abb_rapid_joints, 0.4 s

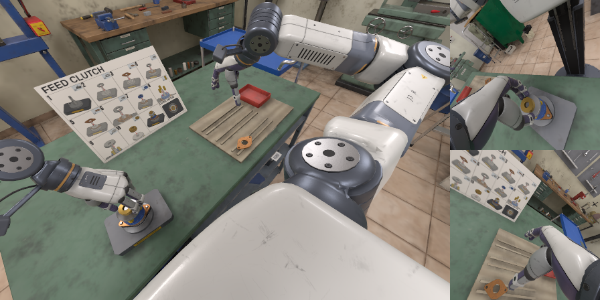R joints 70 101 -56 129 78 -71 43, 418 -427 232, 0 0 -100, 98 -19 0, 96, tips 15 -12 123, 23 106 124, 6 106 125, -10 40 66, -21 39 60. L joints 91 26 -97 101 124 -67 -70, 400 -5 113, 0 0 -100, 72 69 0, 39, tips 15 -20 124, 24 -74 125, 6 -74 125, -10 -40 66, -22 -39 59. Torso joints 705. Base. Camera 100 -56 551, 41 -47 -78, -75 -66 0
T_ROB_R: MoveAbsJ [70.3,100.9,-56.0,128.7,77.5,-71.1,43.0], vmax, fine, tool0;
T_ROB_R: g_MoveTo 96.0;
T_ROB_R: Set_thumb [15.1,-12.3,123.0];
T_ROB_R: Set_index [23.2,105.6,124.3];
T_ROB_R: Set_middle [6.1,106.3,125.3];
T_ROB_R: Set_ring [-9.7,40.1,66.3];
T_ROB_R: Set_little [-21.4,39.2,59.7];
T_ROB_L: MoveAbsJ [90.9,26.1,-97.4,101.3,124.0,-67.3,-70.1], vmax, fine, tool0;
T_ROB_L: g_MoveTo 39.0;
T_ROB_L: Set_thumb [15.1,-19.8,123.9];
T_ROB_L: Set_index [23.8,-74.0,125.1];
T_ROB_L: Set_middle [6.4,-73.5,125.1];
T_ROB_L: Set_ring [-10.2,-40.1,65.9];
T_ROB_L: Set_little [-21.7,-39.1,59.1];
Set_torso [705.5];
Set_base [0.0,0.0,0.0];

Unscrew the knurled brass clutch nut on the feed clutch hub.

T_ROB_R: MoveAbsJ [70.4,100.9,-55.9,128.8,77.6,-71.3,43.0], vmax, fine, tool0;
T_ROB_R: Set_thumb [14.9,-12.0,123.1];
T_ROB_R: Set_index [22.6,105.7,124.2];
T_ROB_R: Set_middle [5.5,106.3,125.3];
T_ROB_R: Set_ring [-9.8,40.1,66.1];
T_ROB_R: Set_little [-21.3,39.2,59.6];
T_ROB_L: MoveAbsJ [89.6,20.3,-95.8,94.6,126.4,-80.2,-86.9], vmax, fine, tool0;
T_ROB_L: g_MoveTo 29.6;
T_ROB_L: Set_thumb [15.2,-20.3,124.0];
T_ROB_L: Set_index [23.8,-67.0,125.0];
T_ROB_L: Set_middle [6.4,-65.0,125.2];
T_ROB_L: Set_ring [-10.3,-40.2,65.4];
T_ROB_L: Set_little [-21.5,-38.9,59.3];
Set_base [0.0,0.1,0.0];
